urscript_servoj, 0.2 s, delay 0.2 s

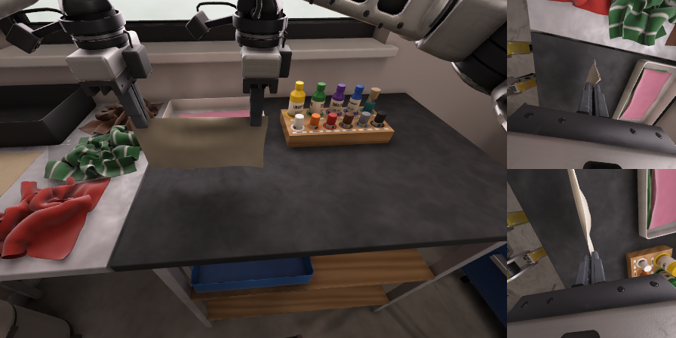R joints 102 23 -80 92 -80 102 -15, 444 -60 170, 4 3 -100, 100 -9 4, 3. L joints 100 34 -79 92 98 -104 -36, 465 141 171, 4 -2 -100, 99 -9 4, 2. Torso joints 372. Base. Head -8 45. Camera 120 -11 368, 70 -10 -71, -14 -99 0
servoj([1.7738, 0.4068, -1.4001, 1.5970, -1.4017, 1.7747, -0.2569]) # right
rq_move(249) # right
servoj([1.7523, 0.5961, -1.3827, 1.6056, 1.7115, -1.8191, -0.6253]) # left
rq_move(250) # left
set_torso([0.372])
set_base([0.000, 0.000, 0.0000])
set_head([-0.1384, 0.7855])

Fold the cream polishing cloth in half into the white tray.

servoj([1.8137, 0.3345, -1.4142, 1.3819, -1.5031, 1.7562, -0.4359]) # right
rq_move(248) # right
servoj([1.7821, 0.5073, -1.3790, 1.3966, 1.6023, -1.7820, -0.7469]) # left
rq_move(248) # left
